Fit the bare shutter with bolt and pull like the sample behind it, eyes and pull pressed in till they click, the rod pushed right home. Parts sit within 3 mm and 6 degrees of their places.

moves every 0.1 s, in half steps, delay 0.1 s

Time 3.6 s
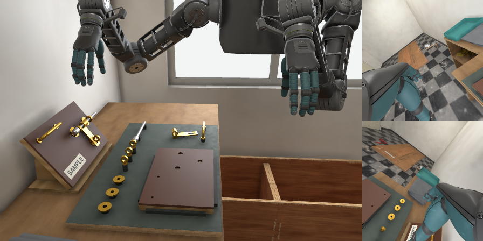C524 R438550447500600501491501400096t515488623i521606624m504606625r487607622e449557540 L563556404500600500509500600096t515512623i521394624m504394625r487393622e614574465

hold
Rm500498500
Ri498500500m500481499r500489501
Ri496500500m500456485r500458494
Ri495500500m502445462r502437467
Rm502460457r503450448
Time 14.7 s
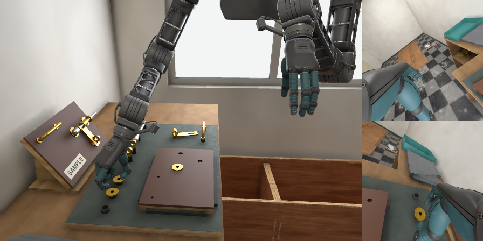C524 R450624415498600499440498420027t516518607i516575607m506544574r490540566e477554524 L563556404500600500509500600096t515512623i521394624m504394625r487393622e624555478

R493544496
R502526501
hold
hold
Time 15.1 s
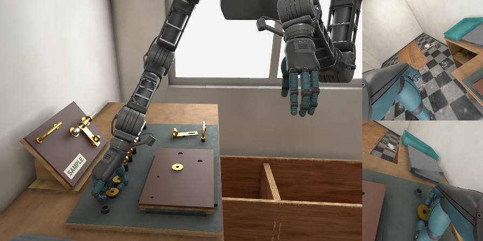C524 R448631414498600499440497420027t516518607i516575607m506544574r490540566e478555520 L563556404500600500509500600096t515512623i521394624m504394625r487393622e624555478

hold
Rt501505500i501495501
hold
Ri501495500
Ri500497500
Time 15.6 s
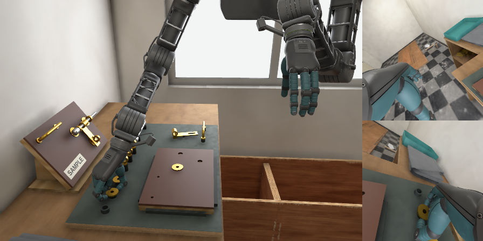C524 R448631414498600498440497420020t517522607i517571608m506544574r490540566e478555520 L563556404500600500509500600096t515512623i521394624m504394625r487393622e624555478

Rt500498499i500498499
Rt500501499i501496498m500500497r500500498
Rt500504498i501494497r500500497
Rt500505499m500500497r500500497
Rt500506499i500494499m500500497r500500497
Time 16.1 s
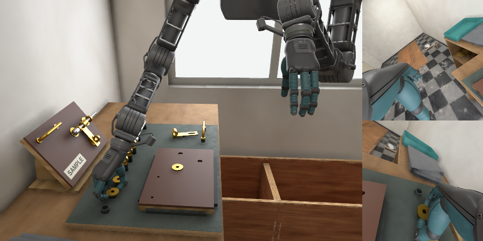C524 R448631414498600498440497420019t517522606i517569607m506544572r490540564e478555520 L563556404500600500509500600096t515512623i521394624m504394625r487393622e624555478

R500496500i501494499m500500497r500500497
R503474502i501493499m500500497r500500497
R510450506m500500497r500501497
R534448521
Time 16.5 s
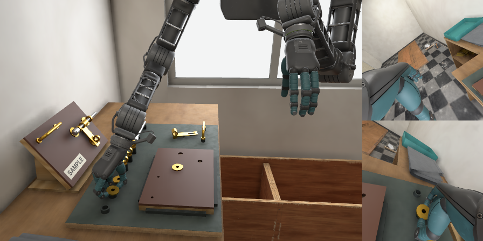C524 R448628414497600498440497420018t516523607i517568608m506544568r490540560e477555521 L563556404500600500509500600096t515512623i521394624m504394625r487393622e624555478

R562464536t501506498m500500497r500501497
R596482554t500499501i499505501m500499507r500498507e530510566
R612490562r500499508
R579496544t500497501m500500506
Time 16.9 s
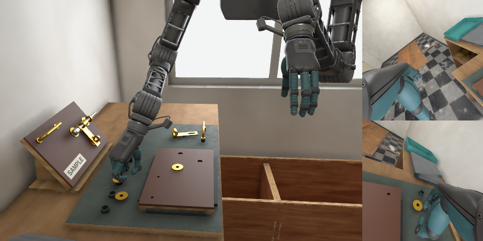C524 R460621421497600498440497420010t517529605i518563606m506543567r490541559e480556531 L563556404500600500509500600096t515512623i521394624m504394625r487393622e624555478

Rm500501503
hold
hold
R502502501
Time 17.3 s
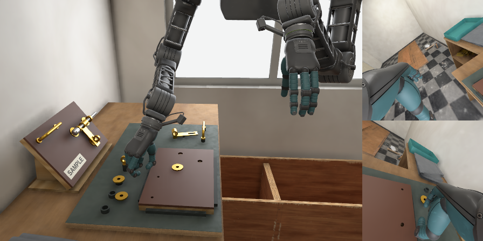C524 R469620426497600498440497420015t517526606i517568607m506543574r490540566e484557537 L563556404500600500509500600096t515512623i521394624m504394625r487393622e624555478

hold
hold
R481502481500492500500t500497500i500503500
R463506461500482500500t499492500i499509500
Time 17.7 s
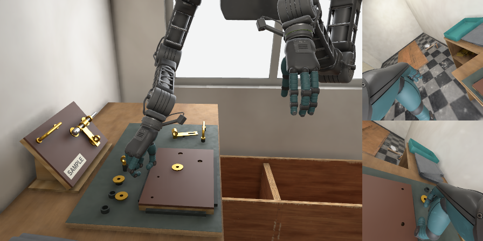C524 R470621426498600498440497420015t517526606i517568607m506543574r490540566e484557537 L563556404500600500509500600096t515512623i521394624m504394625r487393622e624555478

R442506441500474500500i499508500
R437512438500470500500
R445528448500474500500t500498500
R461546464500482500500
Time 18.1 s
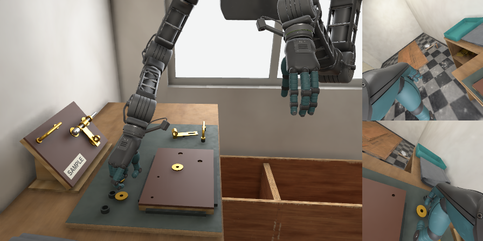C524 R458623415498600498456498410027t516518606i516576607m506544575r490540566e474553527 L563556404500600500509500600096t515512623i521394624m504394625r487393622e624555478

R483552482
R496542495
R503524499
hold
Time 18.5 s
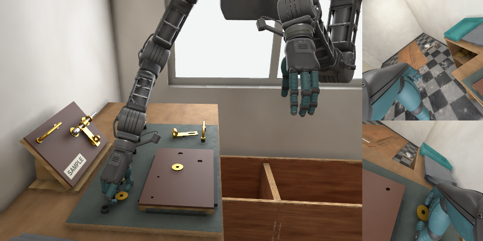C524 R455632412498600499461498408028t516518606i516576607m506544575r490540566e472552519 L563556404500600500509500600096t515512623i521394624m504394625r487393622e624555478

hold
R500502500
Rt501505500i501495500
hold
R500502500500498500500i501495500
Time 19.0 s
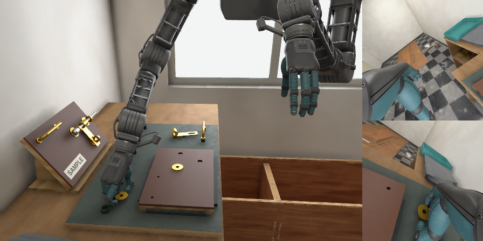C524 R455632411498600498461498408025t516519606i517574607m506544575r490540566e473552519 L563556404500600500509500600096t515512623i521394624m504394625r487393622e624555478

Ri500496500
Rt500503500
hold
Rt500499500
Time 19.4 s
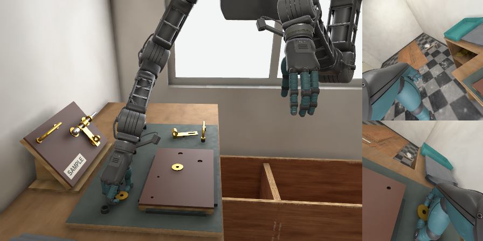C524 R455632411498600498462498407020t517522606i517570608m506544575r490540566e472552519 L563556404500600500509500600096t515512623i521394624m504394625r487393622e624555478

Rt500501500i501497499m500500498r500500499
Rt500504499i501495498m500500497r500500497
Rt500505499i501495498m500500497
Rt501506499i501493499m500500497r500500497
Rm500500497r500500497
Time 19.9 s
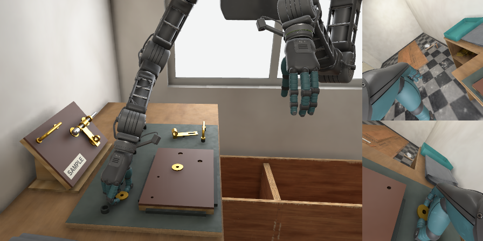C524 R455633412498600499462498407019t517523606i517568607m506544571r490540563e472552519 L563556404500600500509500600096t515512623i521394624m504394625r487393622e624555478

R501498498i501493498m500500497
R500484500m500500497r500500497
R502468501t500505498m500500497
R511450509498502499500m500500497r500501497
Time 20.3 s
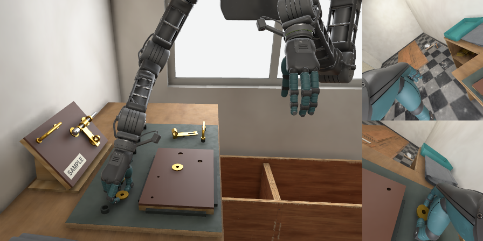C524 R455632411498600499462498407018t518523607i517568608m506544568r490540560e472552519 L563556404500600500509500600096t515512623i521394624m504394625r487393622e624555478

R526444518500504500500
R551460536500506500500t499504498m500500497r500501498
R574480548500508500500m500501498r500501498
R593494562500512500500i501494498m500501498r500501499
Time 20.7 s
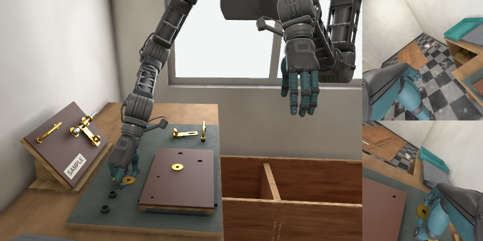C524 R462621416498600498459497409018t518524607i517568608m506544564r490542557e472552527 L563556404500600500509500600096t515512623i521394624m504394625r487393622e624555478

R602494570500514500500m500501499r500501499e561518568
R606494572500514500500
R608494573500512500500
R610494573500512500500
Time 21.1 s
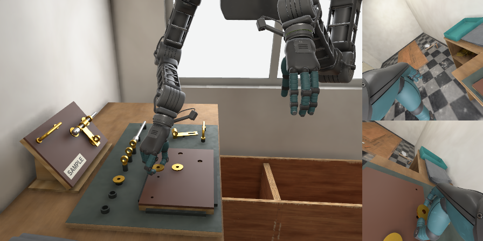C524 R480620429498600498452497412018t517524606i517569608m506545563r490543556e484556541 L563556404500600500509500600096t515512623i521394624m504394625r487393622e624555478

R606494572500514500500
R597494564500512500500e551494550
R586498558500510500500e524490538
R566514545502508501500e510492522
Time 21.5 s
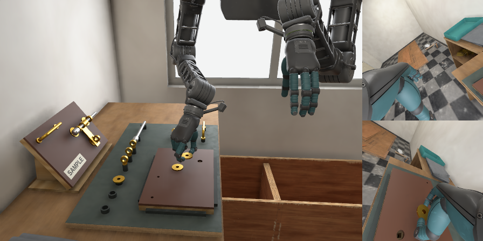C524 R502619443498600497444497417018t517524606i517569608m506545563r490543556e499556553 L563556404500600500509500600096t515512623i521394624m504394625r487393622e624555478

R552530534501506498500e499496506
R529538518501504498500e490500496
R509536508
R500522500
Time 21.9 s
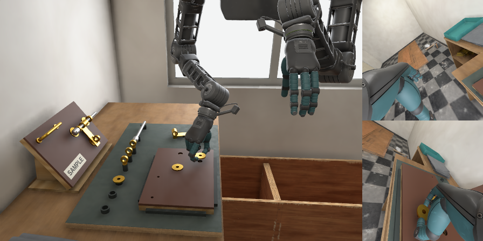C524 R513624451497600498440497420018t517524606i517569608m506545563r490543556e500555556 L563556404500600500509500600096t515512623i521394624m504394625r487393622e624555478

hold
hold
hold
R497502501t500502500i500496499
Rt501500500i500499500
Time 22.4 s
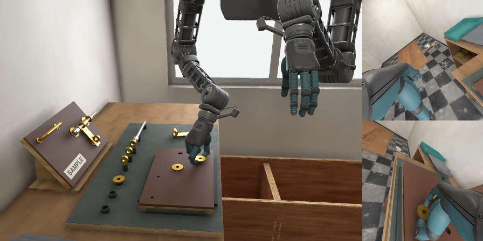C524 R513626451498600498440497420018t517524606i517569608m506545563r490543556e500555555 L563556404500600500509500600096t515512623i521394624m504394625r487393622e624555478

Rt500498500i500502500
R497500498t499495500i500504499
R496500495t497494500i499507499m500499503r500499502
R494498494t497494500m500499507r500499505
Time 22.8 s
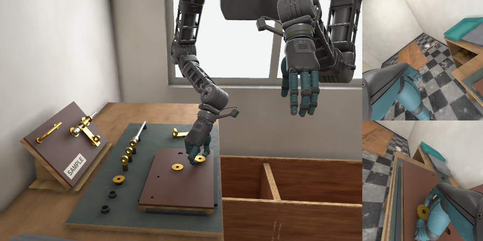C524 R512626451498600498440497420022t517521607i517571608m506545563r490543556e500555555 L563556404500600500509500600096t515512623i521394624m504394625r487393622e624555478

R494498494t499497500i499502500m500498507r500499506
R494492494t501500500m500500506r500499506
R494472494t501502500i500499500m500500505r500499505
R490452494r500499504
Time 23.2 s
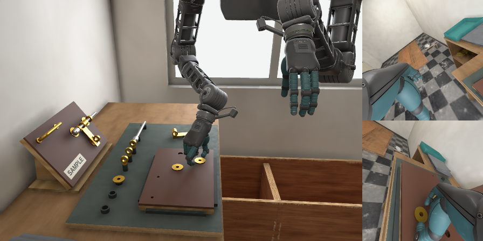C524 R511625449498600498440497420028t515516607i516576608m506543570r490541562e499555554 L563556404500600500509500600096t515512623i521394624m504394625r487393622e624555478

R469456490
R441472482
R407490471e443492481
R387502463e432490472
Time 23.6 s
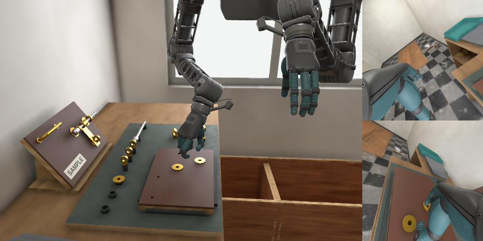C524 R505618447498600498440497420027t516518607i516575608m506543574r490540566e495554555 L563556404500600500509500600096t515512623i521394624m504394625r487393622e624555478

R374508460e430488469
R373510459
R371508458
R373508459
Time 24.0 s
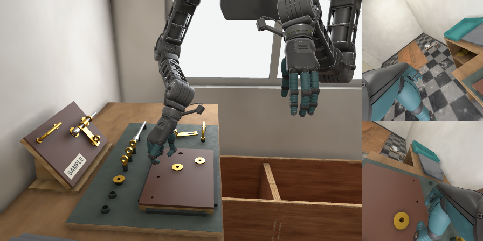C524 R481619439498600498440497420027t516518607i516575608m506543574r490540566e482552548 L563556404500600500509500600096t515512623i521394624m504394625r487393622e624555478

R381510464
R397514469e453482462
R421528475
R448546482
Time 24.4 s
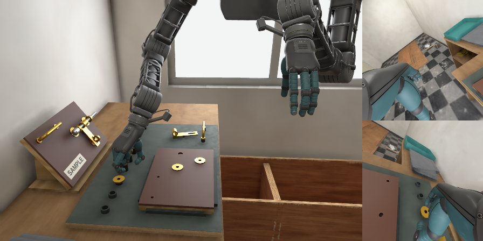C524 R456621432498600498440498420027t516518607i516575608m506543574r490540566e471549540 L563556404500600500509500600096t515512623i521394624m504394625r487393622e624555478

R476552493
R494544499
R500524500
hold
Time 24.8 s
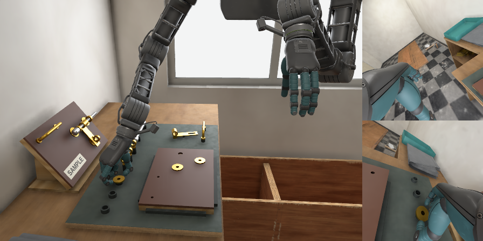C524 R449630429498600498440498420027t516518607i516575608m506543574r490540566e471550535 L563556404500600500509500600096t515512623i521394624m504394625r487393622e624555478

hold
hold
R500500500500498500500t501505500i501495500
hold
Ri501495500
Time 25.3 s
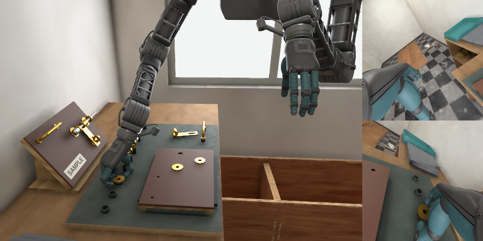C524 R449631429498600498440497420025t516519607i516574608m506543574r490540566e471550535 L563556404500600500509500600096t515512623i521394624m504394625r487393622e624555478

Ri500497500
Rt500499499i500498499
Rt500501499i501496498m500500498r500500498
Rt500504499i501495498m500500497r500500497
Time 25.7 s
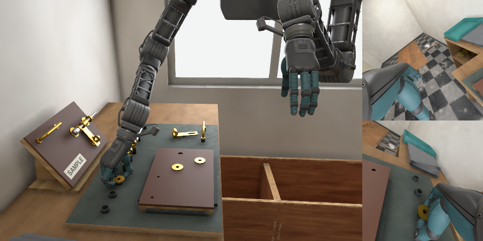C524 R449631429498600498441497419021t517522607i517570608m506543574r490540566e471550535 L563556404500600500509500600096t515512623i521394624m504394625r487393622e624555478

Rt500505499m500500497r500500497
Rt500506498i500494498m500500497r500500497
R502496501t501506498i501494499m500500497r500500497
R503472502m500500497
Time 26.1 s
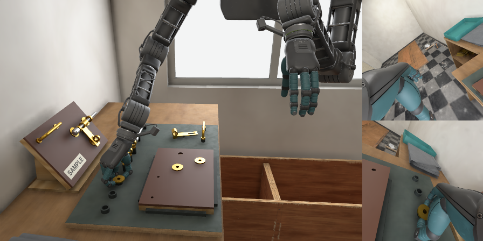C524 R449631429498600498441497419019t516523606i517569607m506544570r490540562e471550535 L563556404500600500509500600096t515512623i521394624m504394625r487393622e624555478

R509450508m500500497r500501497
R530448523t500505499i501493498m500500497
R556462542
R586480562m500500497r500501498e527498566
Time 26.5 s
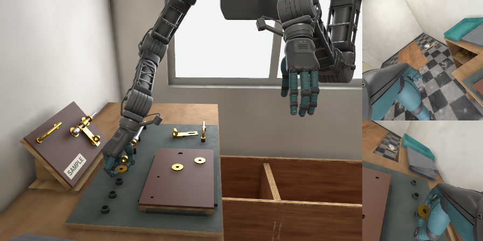C524 R453623432498600498441497419018t517524606i518569608m506544566r490541558e469548539 L563556404500600500509500600096t515512623i521394624m504394625r487393622e624555478

R604488576e541498575
R612492581e555498579
R614490582m500501499r500501499e560494577
R609492579e560490570
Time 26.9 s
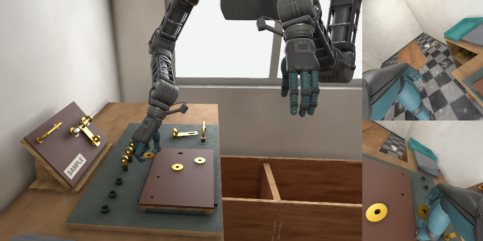C524 R471620446498600498441497419018t517524606i517569608m506544563r490542557e477548554 L563556404500600500509500600096t515512623i521394624m504394625r487393622e624555478

R599494573e558488562
R581510559e553490547
R563524543e545496530
R535536524500502500500e529502511
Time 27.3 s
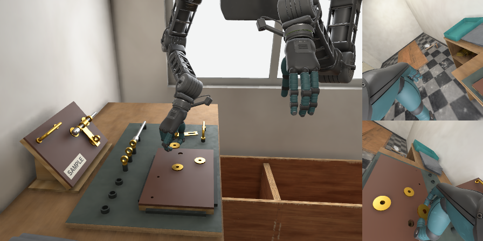C524 R493620461498600498441497420019t517524606i517569608m506545563r490543556e489546567 L563556404500600500509500600096t515512623i521394624m504394625r487393622e624555478

R514538508
R502526501
hold
hold
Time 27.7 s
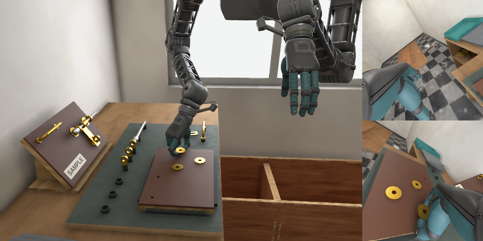C524 R496626464498600498440497420019t517524606i517569608m506545563r490543556e494546568 L563556404500600500509500600096t515512623i521394624m504394625r487393622e624555478

hold
R499502497t500504499i500494498
Rt500501500i500498500
R499502497t500499500i500501500
R498502496t500497500i500503500
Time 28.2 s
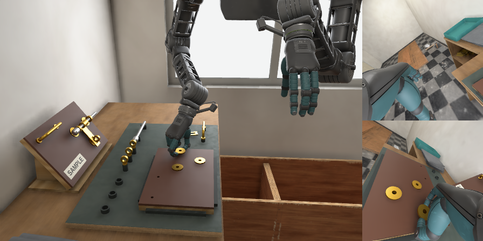C524 R496626463498600498440497420019t517524607i517569608m506545563r490543556e494547568 L563556404500600500509500600096t515512623i521394624m504394625r487393622e624555478

R496502495t499495500i500505499
R495500492t498494500i499506499m500499505r500498504
R495498492t498495500i499504499m500498507r500497506
R496494495t500497500i500501500m500499507r500498507
